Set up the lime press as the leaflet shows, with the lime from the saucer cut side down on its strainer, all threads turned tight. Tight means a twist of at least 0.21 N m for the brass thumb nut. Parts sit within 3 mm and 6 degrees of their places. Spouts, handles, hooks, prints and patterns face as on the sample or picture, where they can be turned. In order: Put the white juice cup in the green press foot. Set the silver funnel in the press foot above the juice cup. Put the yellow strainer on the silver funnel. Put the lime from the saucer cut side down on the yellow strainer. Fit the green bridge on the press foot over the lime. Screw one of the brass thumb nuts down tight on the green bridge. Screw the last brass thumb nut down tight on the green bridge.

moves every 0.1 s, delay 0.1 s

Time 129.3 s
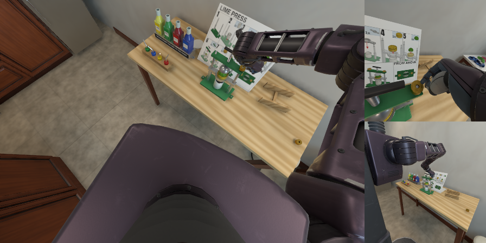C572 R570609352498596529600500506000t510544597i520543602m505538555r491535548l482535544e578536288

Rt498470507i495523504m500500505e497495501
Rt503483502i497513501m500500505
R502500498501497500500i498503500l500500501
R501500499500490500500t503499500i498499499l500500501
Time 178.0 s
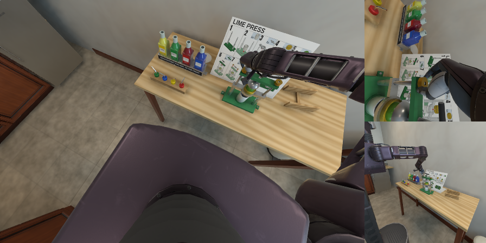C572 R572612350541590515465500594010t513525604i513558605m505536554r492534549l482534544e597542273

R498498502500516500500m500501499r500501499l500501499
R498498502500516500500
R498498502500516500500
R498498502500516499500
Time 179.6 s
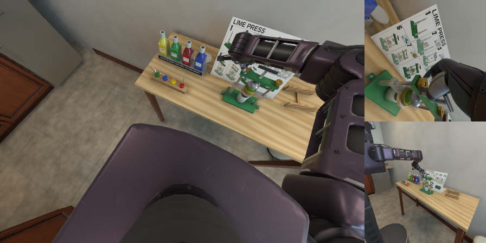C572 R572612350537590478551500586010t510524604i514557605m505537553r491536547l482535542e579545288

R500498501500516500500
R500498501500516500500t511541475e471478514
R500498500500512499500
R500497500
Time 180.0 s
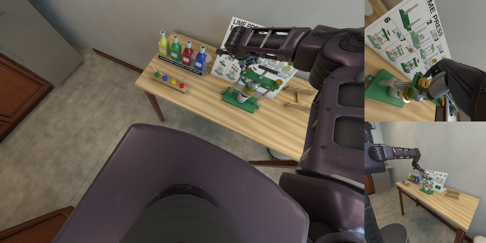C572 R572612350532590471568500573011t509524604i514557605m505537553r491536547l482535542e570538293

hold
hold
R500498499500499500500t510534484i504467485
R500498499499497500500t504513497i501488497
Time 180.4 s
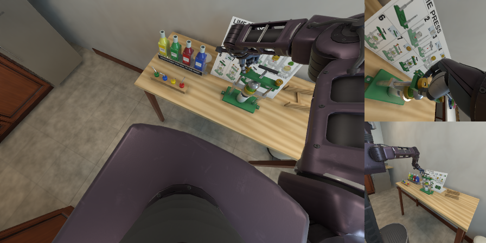C572 R572612350532590470570499572011t509524604i514557605m505537553r491536547l482535542e570538293

R500497499499495500500t500499500i500501500
R499498499500495500500t499498499i500504500e502493498
R499498498500494500500t499496499i500506500
R498499498500492500500t501492499i499509500m500499504r500500503l501498502
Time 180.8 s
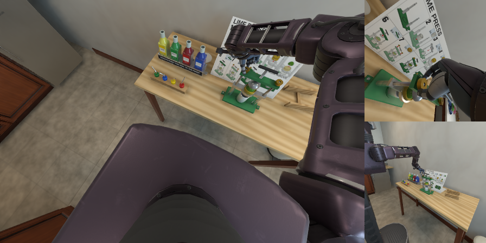C572 R572612350534590472564499577016t509520604i515559605m505537553r491536547l482535542e571536292

R498500499500488500500t503494500i499505500m500500505r500499503l500498504
R498500499500484500500t503497500i498500500m500500505r500498506l500499503
R498500498499482500500t502501501m500500505r500500504l500500505e516498491
R498500497500482500500m500500504r500500503e520503489
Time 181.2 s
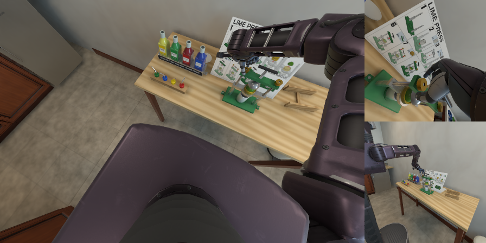C572 R572612350539590479548499587024t512514604i513564605m505537558r491534551l482533546e576534290

R498500498500482500500r500500502e522506487
R499499498500481500500t501501500m500500502e521505487
R499499498500481500500r500500501l500500501
R499500498500482500500r500500501
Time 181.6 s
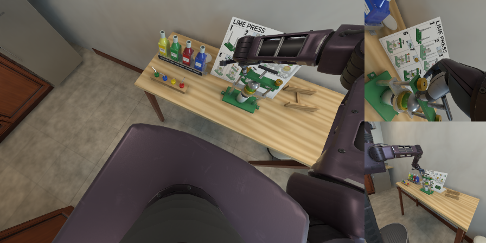C572 R572612350543590490523500597021t512516605i513563605m505537562r491534554l482533549e584536285

R498500498500482500500
R498499498500483500500
R499499499500489500500
R499499499l501500500
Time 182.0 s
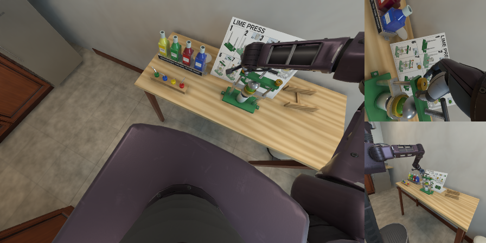C572 R572612350544590501498500600021t513516604i513563605m505537562r491534555l482533550e588535281

hold
hold
hold
hold
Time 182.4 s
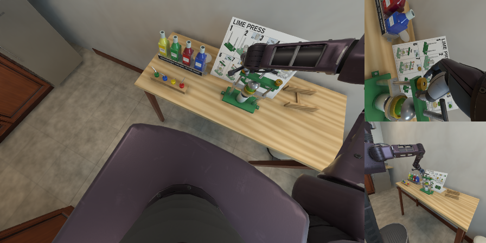C572 R572612350544590501497500600021t513516604i513563605m505537562r491534555l482533550e588535281

Rt500505500i500496500
hold
Rt500505500
Rt500504500i500496500
Rt500501500i500499500
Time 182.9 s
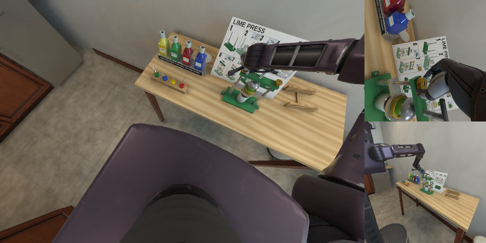C572 R572612350544590501497500600013t512522604i513558605m505537562r491534554l482533549e588535281

Rt501517495i502484496m500500499r500500499l500500499
Rt504533486i505469487m500500497r500500498l500500498
Rt506542476i508460477
R498499500500501500500i507461477m500500497r500500498l501500498
R499499500500503501500t507542476i508460476m500500497r500500498l501500498
R499499501500505501500r500500498
R499499501500506500500t508541476m500500497r500500498l500500498
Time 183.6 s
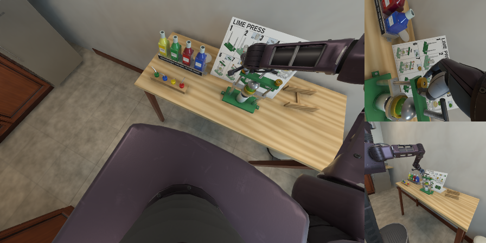C572 R572612350543590500499500600011t511524604i513558605m505537558r492534552l483533547e588535281

R499499501500507499500
R499499501500508500500m500500498r500500498l500500498
R499499501500508500500i507461477m500500498r500500498
R499499500500506500500
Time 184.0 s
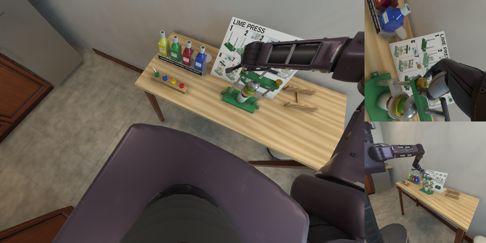C572 R572612350543590496509500600011t509523604i514557604m505537555r492534550l482533545e586536283

R499499500500504499500t511542475m500501498r500501498l500501499
R499499500499503499500
R499499500499503500500
R499499500500504500500
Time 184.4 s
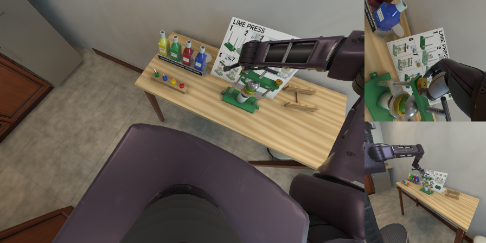C572 R572612350543590494514500599011t509523604i514557604m505538553r492535548l482534544e585536284

R499499500500504500500t513542475r500501499l500501499
R499499500499504500500
R499499500499504500500
hold
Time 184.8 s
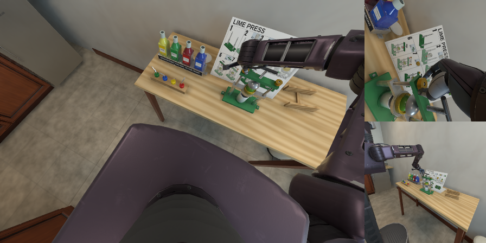C572 R572612350542590492518500598012t509523604i514557604m505538553r492536547l482535543e584536284

R499499500500503499500
R499499500500504500500t513543474i507462478
R499499499500499500500
hold
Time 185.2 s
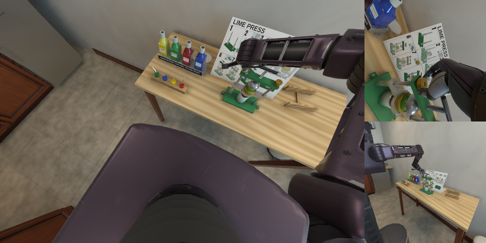C572 R572612350542590491521500598012t509523604i514557604m505538553r492536547l482535543e584536284

hold
R499499500
hold
Rt508525491i503479493
R499499500500502500500t500501500i500500501
R499499500499503500500t500498500i500502500
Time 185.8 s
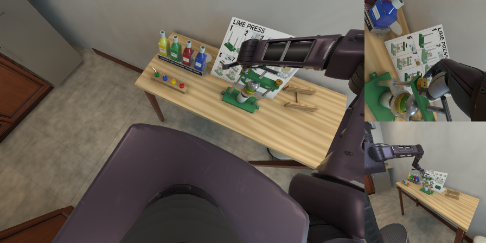C572 R572612350542590492519500598012t510522604i515557605m505538553r492536547l482535543e585536284

R498500500499503500500t500496500i499504500
R498498500500503500500t501489499i499509500m500499502r500500501l500500501
R498494499500503500500t502489499i499511500m500500505r500497503l501498503
R499488499t502493499i499506500m500500505r500498505l500499503
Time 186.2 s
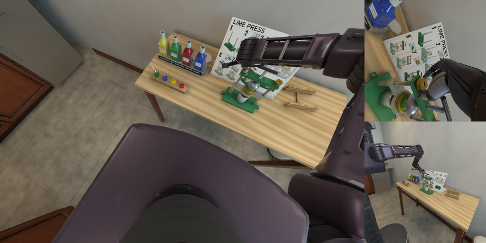C572 R572612350542590490523500597023t510515604i514564605m505537554r492536547l482535543e584536285

R499481499t501500500i499499500m500500505r500499503l500498505
R503474497501500502500m500500504r500500502l500499504
R510469494502499507500t501502501m500499504r500501503
R519470489502498512500
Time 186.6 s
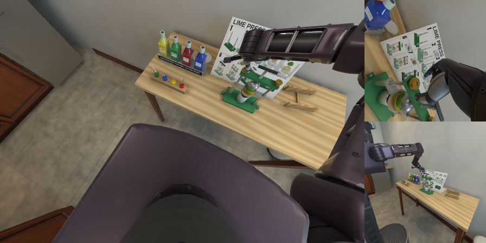C572 R573603349540591490523500597027t512512604i512566605m505537560r492534552l482533548e588530280

R530476484503496515500r500501503l501500501
R537487481504496516500t500501500r500500502
R540497479503496517500
R539506479502496517500
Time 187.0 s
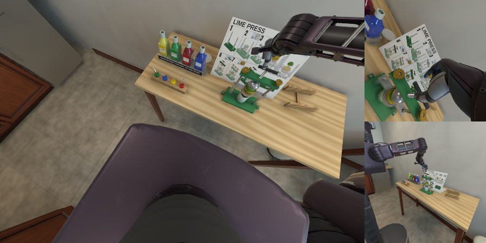C572 R586595343519598496518500598025t512513605i512565605m505536562r492534555l482533550e602528263

R538511480503496517500
R535516482503497516500
R531521485502498513500
R522523489501498508500
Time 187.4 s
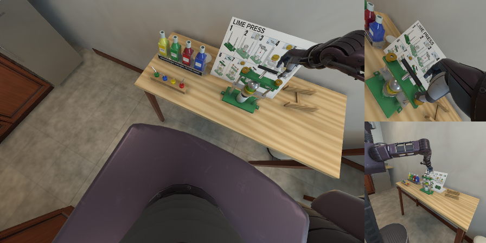C572 R601601336495600500513501599025t512513605i512565605m505536562r492534555l482533550e610536249

R512523493
R504520496
R500514498500500500500e500506501
R498507499e499500503
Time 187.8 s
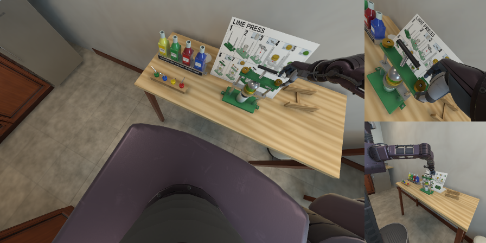C572 R606610333490600501512500599025t512513605i512565605m505536562r492534555l482533550e611541248

R498504500e499499503
Re500502500
hold
R499500499
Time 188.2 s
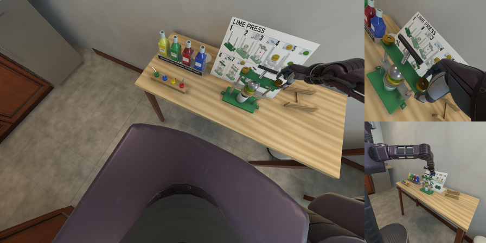C572 R606612333490599501512500599025t512513605i512565605m505536562r492534555l482533550e611541248

hold
hold
Rt500505500i500495500
hold
Rt500505500i500495500
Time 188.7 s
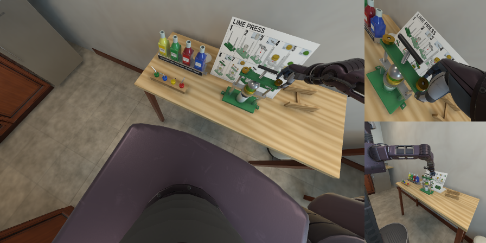C572 R606612333490599501512500599020t512516605i512562605m505536562r492534555l482533550e611541248

Rt500504500i500495500
Rt500504500
Rt500504500i500495500
Rt500505500i500501500
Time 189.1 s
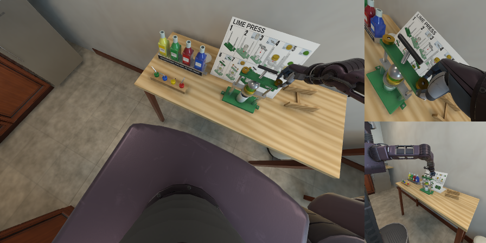C572 R606612333490599501512500599015t513520605i512559605m505536562r492534555l482533550e611541248

Rt501509498i502491498
Rt502526491i504474490m500500498r500500498l500500499
Rt505539480i507461479m500500497l500500498
R498499500500501500500t505541477i509459476r500500498
R498499500500503500500t505542476i509459475m500500497r500500498l501500498
R498499500501506500500m500500497r500500498l501500498
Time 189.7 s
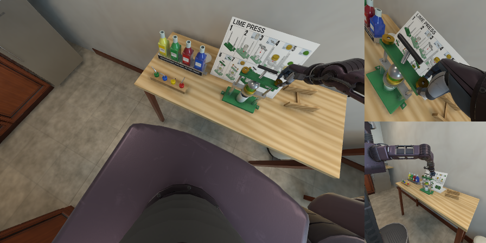C572 R606612333490599501514501599010t514524604i512557605m505536559r492534553l482533548e611541249

R498499500501509500500r500500498
R499499500500510499500i509458474m500500497r500500498l500500498
R499499501500511499500
R499499501500512500500t507540477m500500497r499500498l500500498
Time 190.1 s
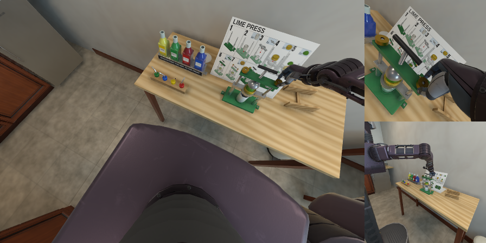C572 R606612333491600503528500596010t511524604i513558605m505536555r492534550l483533545e611540249

R500499500500513500500
R500499500500513500500m500501498r500500498l500501499
R500499500500513500500
R500499500500513500500
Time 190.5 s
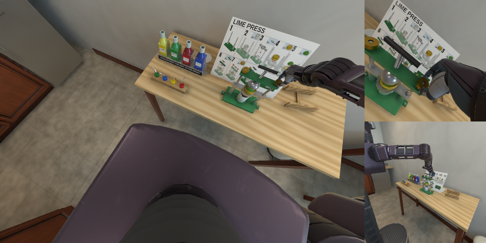C572 R606612333491599505545500590010t508524604i514557605m505537553r492534548l482533544e611541249

R500499500500513500500
R500499500500512499500t513540477m500501500r499501499l500501499
R500499500500512499500
R501499499500513500500t516539477i507459475
